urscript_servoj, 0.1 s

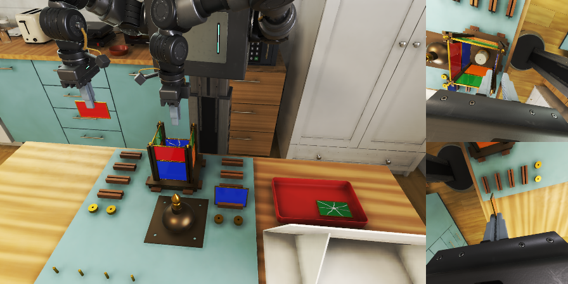R joints 129 32 -118 119 -69 26 79, 458 -232 247, 0 0 -100, 100 9 0, 2. L joints 118 0 -105 112 -65 20 119, 406 -1 192, 0 0 -100, -100 -10 0, 22. Torso joints 780. Base. Camera 1005 224 610, -77 -14 -63, -19 98 1
servoj([2.2592, 0.5579, -2.0635, 2.0847, -1.2011, 0.4506, 1.3758]) # right
rq_move(251) # right
servoj([2.0569, -0.0079, -1.8399, 1.9605, -1.1332, 0.3488, 2.0752]) # left
rq_move(204) # left
set_torso([0.780])
set_base([0.000, 0.000, 0.0000])

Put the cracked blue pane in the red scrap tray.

servoj([2.2591, 0.5571, -2.0636, 2.0834, -1.2012, 0.4512, 1.3752]) # right
rq_move(255) # right
servoj([1.9913, -0.0197, -1.8769, 1.9645, -1.1215, 0.2709, 2.0762]) # left
set_base([0.000, 0.000, 0.0004])
